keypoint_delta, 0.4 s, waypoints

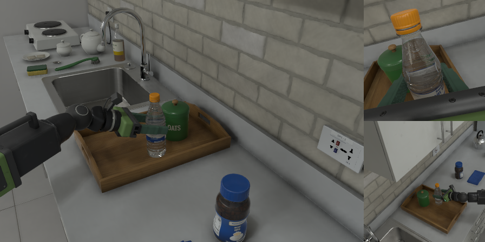R -66 521 845, 82 36 44, 47 0 -88, 62. Camera 636, 1 51 86, 100 -1 0

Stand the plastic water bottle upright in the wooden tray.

R500500500482501533517501467
